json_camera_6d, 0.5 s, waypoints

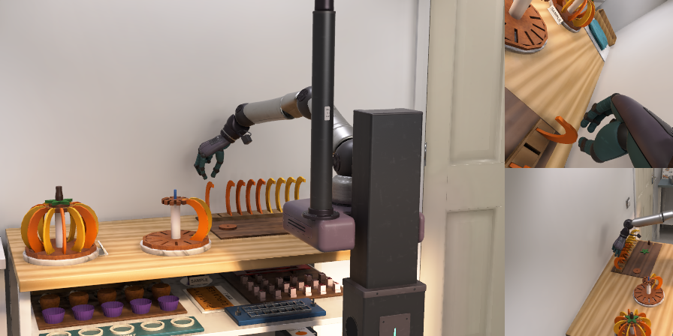R -144 20 2742, -11 87 47, -95 5 -32, 14, tips 15 33 124, 24 62 126, 7 61 126, -10 40 66, -21 39 60. Base. Camera 637, 0 -99 -17
{"arm": {"position": [-0.144, 0.020, 2.742], "rotation": [0.307, 0.482, -0.820, -0.945, 0.052, -0.323], "gripper": 0.014, "thumb": [0.015, 0.033, 0.124], "index": [0.024, 0.062, 0.126], "middle": [0.007, 0.061, 0.126], "ring": [-0.010, 0.040, 0.066], "little": [-0.021, 0.039, 0.060]}, "base": [0.000, 0.000, 0.000]}

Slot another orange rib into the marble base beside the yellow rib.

{"arm": {"position": [-0.145, 0.055, 2.748], "rotation": [0.301, 0.487, -0.820, -0.946, 0.046, -0.320], "gripper": 0.014, "thumb": [0.015, 0.033, 0.124], "index": [0.024, 0.062, 0.126], "middle": [0.007, 0.061, 0.126], "ring": [-0.010, 0.040, 0.066], "little": [-0.021, 0.039, 0.060]}, "base": [0.000, 0.000, 0.000]}
